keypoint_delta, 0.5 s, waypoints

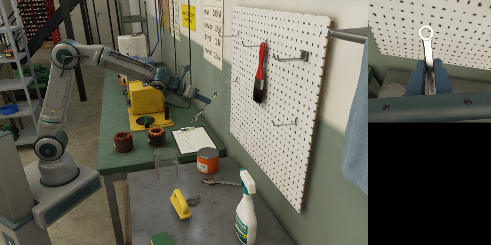R 77 438 1150, 83 53 20, 35 -20 -92, 12. Camera 861, -2 42 91, 100 5 0

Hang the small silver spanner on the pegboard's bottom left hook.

R526462569521461497511468518
